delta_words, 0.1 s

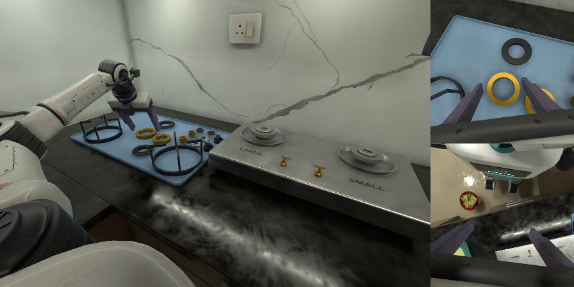R 173 -2 69, 0 100 0, -59 0 81, 128. L -279 313 706, 3 87 49, 100 0 -7, 91. Base. Head 54 29. Camera 351, 0 48 88, 100 0 0

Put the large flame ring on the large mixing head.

R right 0 L down 12 tipaway 0 B500500500 E499500
